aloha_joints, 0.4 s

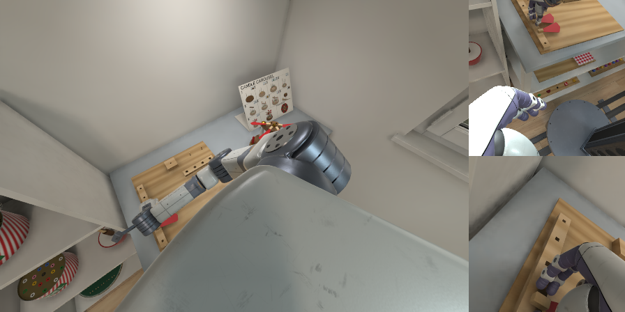R joints 36 15 -79 81 0 -76 99, 507 -23 803, 3 7 -100, 93 -37 0, 24, tips 14 27 124, 24 66 126, 7 67 125, -10 40 66, -21 39 60. L joints -57 39 48 133 95 -92 -11, 151 333 1036, -57 -36 -74, -79 49 37, 96, tips 15 12 123, 21 -106 124, 4 -106 125, -13 -107 122, -28 -104 102. Torso joints 850. Base. Head -58 55. Camera 88 -61 1550, 30 -49 -82, -85 -53 0
[-0.995, 0.680, 0.839, 2.316, 1.652, -1.602, -0.191, 1.00, 0.015, 0.012, 0.123, 0.021, -0.106, 0.124, 0.004, -0.106, 0.125, -0.013, -0.107, 0.122, -0.028, -0.104, 0.102, 0.620, 0.254, -1.381, 1.411, 0.007, -1.324, 1.727, 0.25, 0.014, 0.027, 0.124, 0.024, 0.066, 0.126, 0.007, 0.067, 0.125, -0.010, 0.040, 0.066, -0.021, 0.039, 0.060, 0.850, 0.000, 0.000, 0.000, -1.013, 0.958]

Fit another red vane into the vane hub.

[-0.995, 0.680, 0.840, 2.317, 1.653, -1.602, -0.190, 1.00, 0.015, 0.012, 0.123, 0.021, -0.106, 0.124, 0.004, -0.106, 0.125, -0.013, -0.107, 0.122, -0.028, -0.104, 0.102, 0.620, 0.254, -1.381, 1.412, 0.008, -1.324, 1.727, 0.09, 0.015, 0.035, 0.124, 0.024, 0.055, 0.125, 0.007, 0.058, 0.125, -0.010, 0.040, 0.065, -0.021, 0.039, 0.060, 0.850, 0.000, 0.000, 0.000, -1.011, 0.958]
